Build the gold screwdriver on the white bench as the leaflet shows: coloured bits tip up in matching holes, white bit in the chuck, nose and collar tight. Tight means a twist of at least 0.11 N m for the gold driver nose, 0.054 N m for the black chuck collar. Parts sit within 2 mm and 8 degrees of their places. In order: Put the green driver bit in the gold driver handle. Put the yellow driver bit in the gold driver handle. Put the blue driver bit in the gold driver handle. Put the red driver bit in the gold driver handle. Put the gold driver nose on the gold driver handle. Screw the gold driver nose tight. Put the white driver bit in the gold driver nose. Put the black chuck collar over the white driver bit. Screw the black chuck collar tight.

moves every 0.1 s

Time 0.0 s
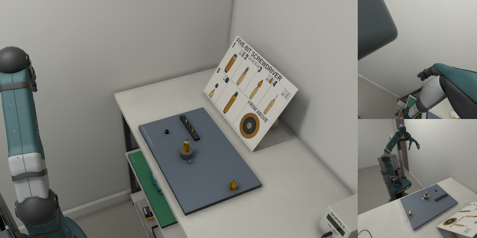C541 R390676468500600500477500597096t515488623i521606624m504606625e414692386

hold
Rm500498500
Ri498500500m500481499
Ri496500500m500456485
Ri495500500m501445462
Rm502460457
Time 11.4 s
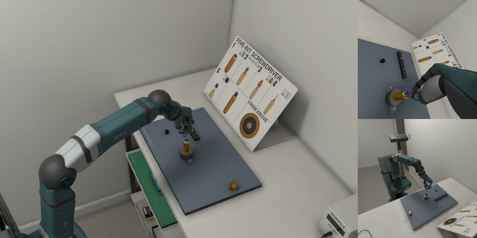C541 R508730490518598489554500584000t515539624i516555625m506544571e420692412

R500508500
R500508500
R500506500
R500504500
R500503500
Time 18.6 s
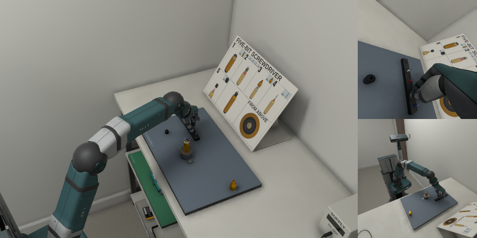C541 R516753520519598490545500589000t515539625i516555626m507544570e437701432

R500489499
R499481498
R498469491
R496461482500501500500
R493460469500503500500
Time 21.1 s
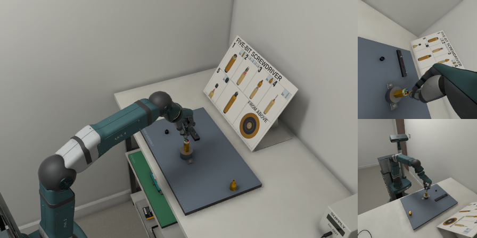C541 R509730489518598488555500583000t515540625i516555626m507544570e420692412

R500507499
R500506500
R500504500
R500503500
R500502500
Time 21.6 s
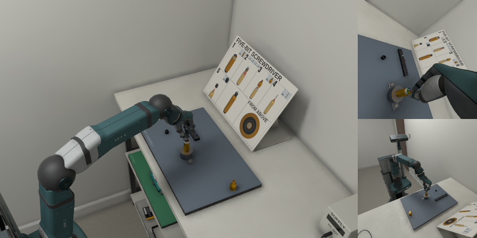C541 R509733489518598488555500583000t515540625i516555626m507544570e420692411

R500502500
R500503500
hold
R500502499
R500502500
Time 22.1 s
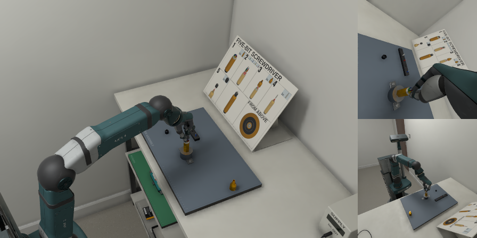C541 R509734488518598488555500583000t515540625i516555626m507544570e420692411

hold
hold
hold
Rt501503499i500498499
Rt500501500i500499500
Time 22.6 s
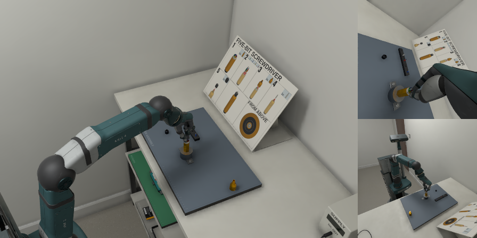C541 R509735489518598488555500583000t515540625i516555626m507544570e420692411

Rt500499500i500501500
Rt500497500i500503500
Rt500495500i499505500
Rt500493500i499506500m500500502
Rt500495500i500503500
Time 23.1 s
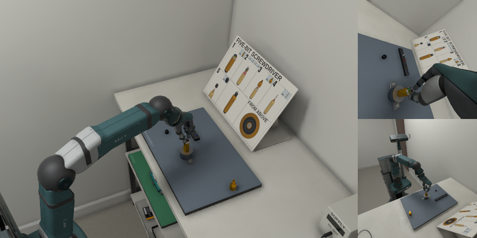C541 R509735489518598488555500583002t515535625i515560626m507544571e420692411

Ri500501499m500500502
Rt500500499m500500502
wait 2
R500499499m500500501
R500497500
R500490501
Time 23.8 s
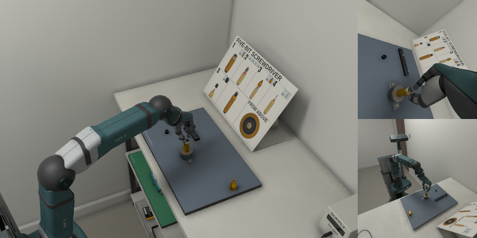C541 R509734488518598488555500583005t515533624i516561625m507544574e420692411

R502485505
R508489518500498500500
R514498533500497500500
R517511541500496500500
R517519541500496500500
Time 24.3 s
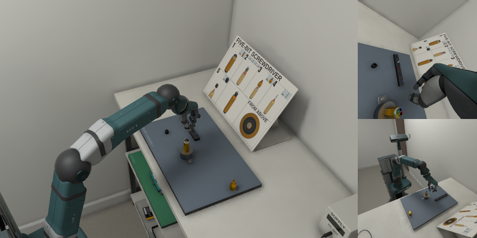C541 R515733502518598489552501586005t515533624i516561625m507544574e428694420

R514526535
R511529529501498499500
R507526518501498499500
R504522511
R501516505
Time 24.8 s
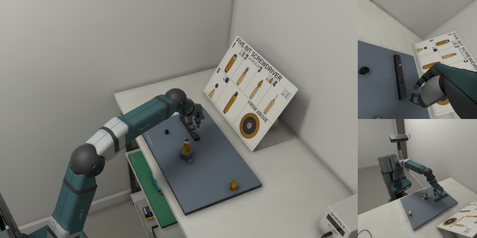C541 R520746513518598489549500587005t515533624i516561625m507544574e436699429

R500510502
R500505500
hold
hold
hold
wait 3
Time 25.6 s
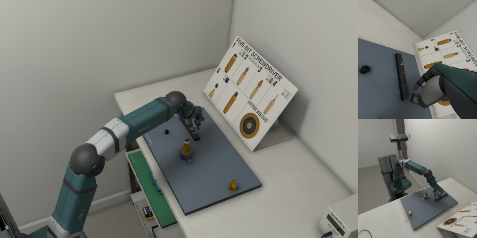C541 R520748513519598490549500587005t515533624i516561625m507544574e436699429

R500503500
R499506500
R499509500
R500509500
R500509500
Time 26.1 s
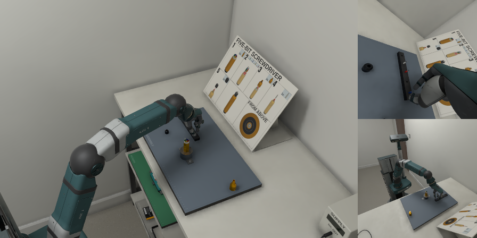C541 R519751513519598490549500587005t515533624i516561625m507544574e436699429

R500507500
R500504500
R500503500
hold
R500500500
hold
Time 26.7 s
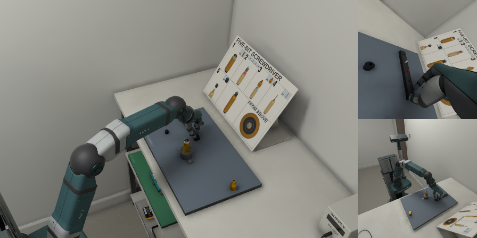C541 R519753513519598490549500587005t515533624i516561625m507544574e436699429

hold
Rt500504500i500496500
hold
Ri500496500
Rt500503500i501496500
Rt500503500i501496500
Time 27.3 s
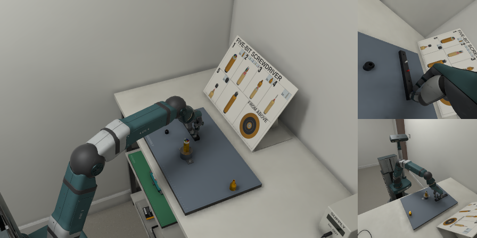C541 R519753513519598490549500587000t515537624i516556625m507544574e436699429

Rt500503500i501496500
Rt500502500
Ri500498499m500500499
Rm500500497
Rt500504499i500497499
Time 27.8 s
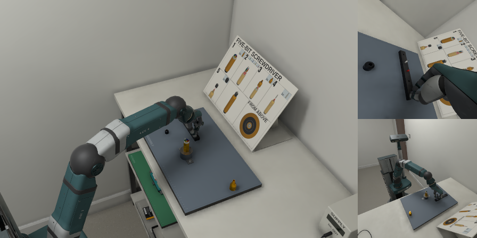C541 R519753513519598490549500587000t515538624i516555625m507544573e436699429

Rm500500497
Rt500503499
hold
hold
R500499500
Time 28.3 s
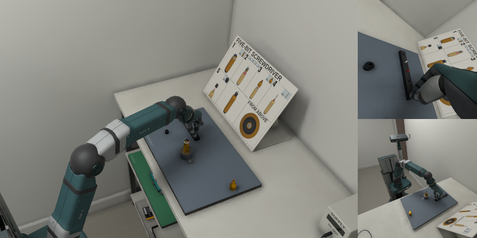C541 R519753513519598490549500587000t515538624i516554626m507544570e436699429

R500497500
R500492500
R500484499
R498473495
R496464490500501500500
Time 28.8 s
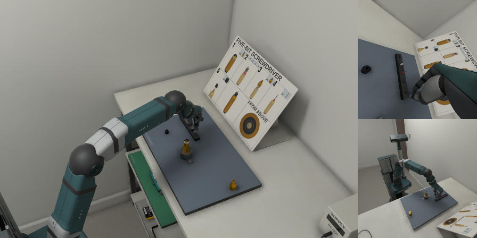C541 R519744512519598490549500587000t515538624i516554626m507544570e436699428

R492460481500502500500
R489463473500502500500
R486470466500503500500
R486478465500503500500
R487486470499503500500
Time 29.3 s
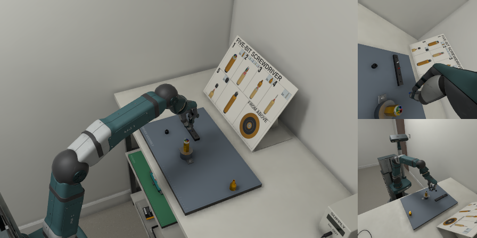C541 R512729497519598489553499585000t515538624i516554626m507544570e427694419

R490493476499502501500
R494499484
R497501490500501500500
R499502495
R500502498
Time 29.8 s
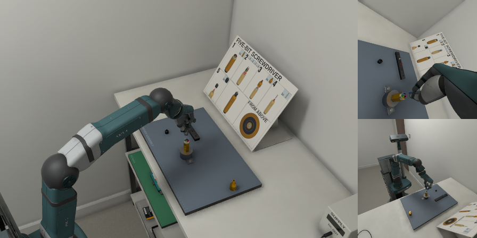C541 R510728491518598489554499584000t515538624i516554626m507544570e422692413

hold
hold
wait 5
R500502500
R500504501
R500506501
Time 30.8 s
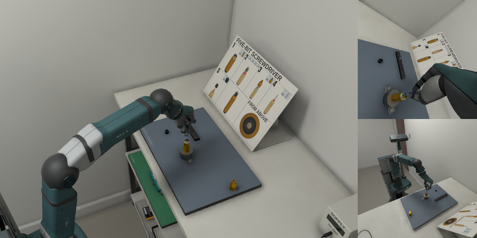C541 R510729491518598489554500584000t515538624i516554626m507544570e422692413

R500508500
R500507500
R500506500
R500504500
R500503500
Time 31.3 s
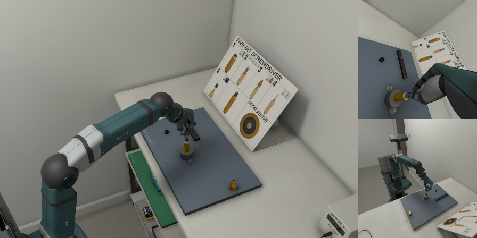C541 R510733491518598489554500584000t515538624i516554626m507544570e422692413

R500502500
R500502500
hold
R500501500
hold
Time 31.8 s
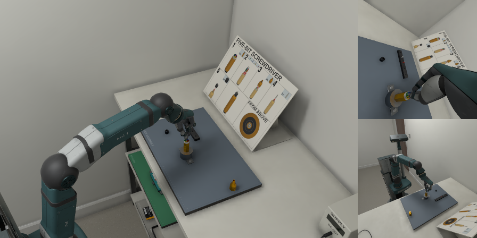C541 R510734491518598489554500584000t515538624i516554626m507544570e422692413

hold
hold
Rt500501500i500498500
Rt501500500i500499500
Rt500498500i500502500
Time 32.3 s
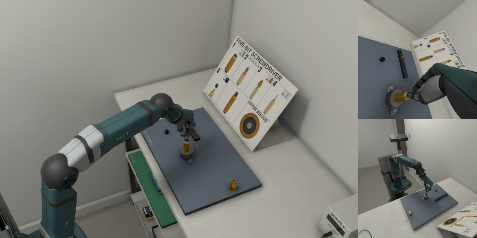C541 R510734491518598489554500584000t515538624i516555626m507544570e422692413

Rt500496500i500504500
Rt500494500i499507500m500500501
Rm500500502
Rt500495500i499503500
Rm500500502
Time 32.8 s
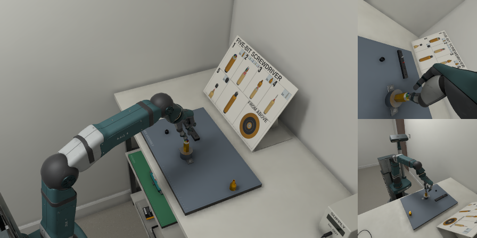C541 R510734492518598489554500584004t515534624i515561626m507544572e422692413

R500499499t500496501
R500498499t500496501m500500502
R500493501t500496501
R500486506500499500500t500501500
R502486519500497500500
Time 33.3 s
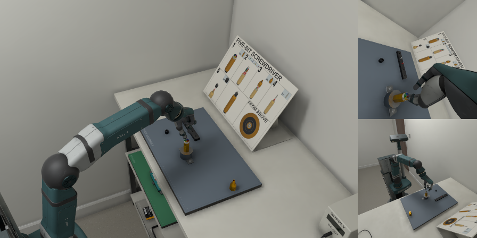C541 R510731492518598489554500584007t515530625i515561626m507544574e422692414

R504494536500495500500
R505505549500494500500
R505514553500493500500t500501500
R504521550500494500500
R503527546500495500500
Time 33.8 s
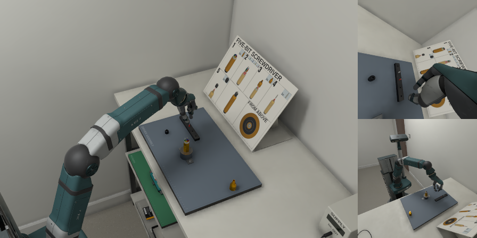C541 R513734515519598490545501589005t515532624i515561626m507544574e434698429

R502529537501496500500
R501527525
R500522514501499499500
R500516507
R500510503
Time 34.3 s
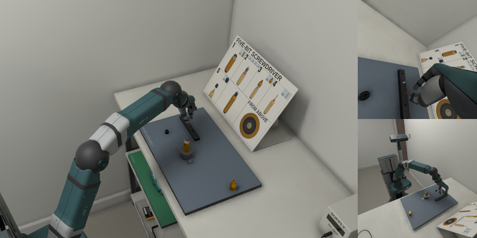C541 R514746527519598491541500591005t515533624i515561626m507544574e438703436

R500505501500500500500
hold
hold
hold
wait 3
R500502499
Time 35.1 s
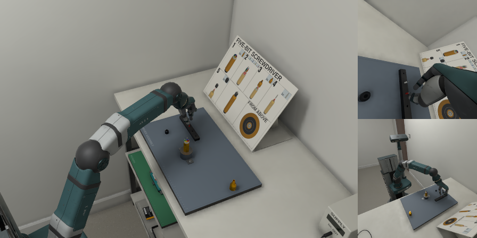C541 R514748527519598491541500591005t515533624i515561626m507544574e438703436

R500505499
R500509500
R500510500
R500510500
R500507500
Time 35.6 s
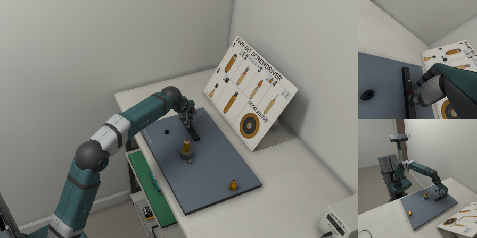C541 R514752527519598491541500591005t515533624i515561626m507544574e438702436

R500504500
R500502500
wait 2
Rt500505500i501493500
hold
Rt500505500i501492499
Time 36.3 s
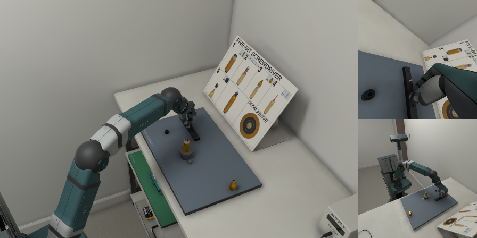C541 R514753527519598491541500591001t515535625i516558626m507544574e438702436

Rt500505500i501494499
Rt500502500i501497500
Rt500503499i501496499m500500499
Rm500500497
Rt500505498i500494498
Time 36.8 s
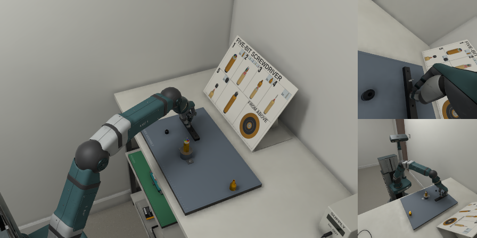C541 R514753527519598491541500591000t515537625i517553626m507544573e438702436

Rm500500497
hold
R500499499
R500494499
R500488500
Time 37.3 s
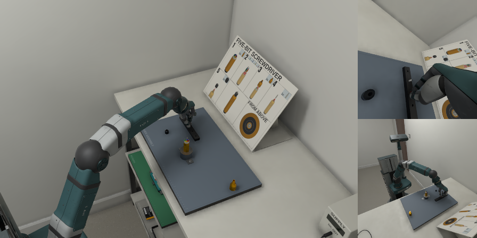C541 R514753527519598491541500591000t515538624i516553626m507544570e438702436

R500479496
R499469490500501500500
R498463479500502500500
R498465468500504500500
R498470460500505500500
